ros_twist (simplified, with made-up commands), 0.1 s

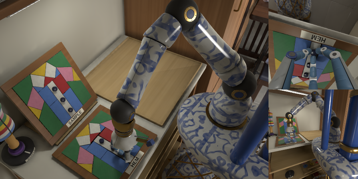R 257 380 34, 0 0 -100, 9 100 0, 15, tips 0 -14 146, 14 8 146, -14 8 147. Base. Camera -59 680 845, 46 -51 -73, -75 -66 -1

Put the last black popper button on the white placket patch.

twist: {linear: {x: 0.000, y: 0.000, z: 0.000}, angular: {x: 0.00, y: 0.00, z: 0.00}}
gripper: {position: 0.000}
thumb: {thumb_x: 0.000, thumb_y: -0.027, thumb_z: 0.011}
index: {index_x: 0.023, index_y: 0.024, index_z: 0.014}
middle: {middle_x: -0.030, middle_y: 0.014, middle_z: 0.019}
cmd_vel: {linear: {x: 0.000, y: 0.000}, angular: {z: 0.00}}
